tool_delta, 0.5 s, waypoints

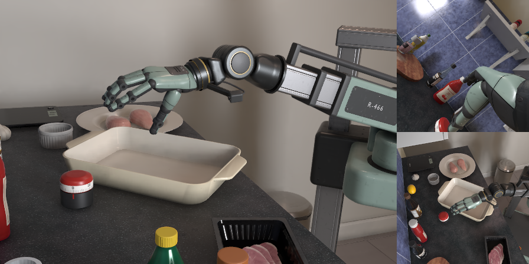R -111 286 933, -63 77 -8, -62 -56 -55, 96, tips 15 -12 123, 21 106 124, 4 106 125, -13 107 122. Camera 492, 1 32 95, 100 -4 0

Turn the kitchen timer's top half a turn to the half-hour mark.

R449490588514507426500t500500500i500500500m500500500r500500500
